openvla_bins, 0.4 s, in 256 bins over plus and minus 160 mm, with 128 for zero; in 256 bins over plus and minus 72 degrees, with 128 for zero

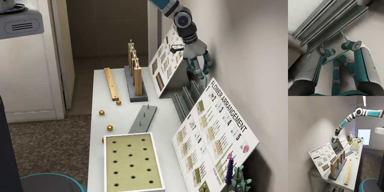R 246 -103 1460, 38 81 46, 92 -38 -8, 17, tips 0 -16 146, 35 -11 147, 10 13 146, -9 13 146, -35 -12 146. Base. Camera 784, -2 -89 -45

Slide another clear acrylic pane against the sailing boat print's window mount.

128 129 129 128 128 128 27 128 128 128 128 128 128 128 128 128 128 128 128 128 128 128 128 128 128
